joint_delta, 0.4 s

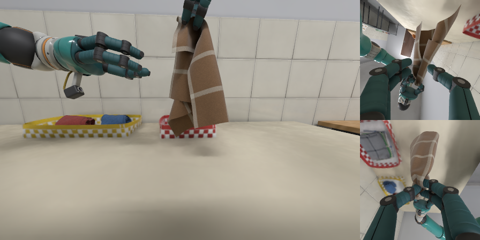R joints 143 68 -76 108 122 -79 -104, 443 -41 1070, 10 35 -93, -100 3 -9, 0, tips 0 -6 144, 12 6 146, -12 6 145. L joints 96 86 -72 115 0 43 7, 443 64 986, -11 -98 -15, 97 -7 -23, 30, tips 0 23 145, 12 -24 146, -12 -25 146. Torso joints 358. Base. Head -3 12. Camera 185 -5 933, 98 -5 -21, -5 -100 0

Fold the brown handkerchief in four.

Rt500507496i500493497m500493497 L470461545534593439496495t500498501i500503500m500503500 B500500500
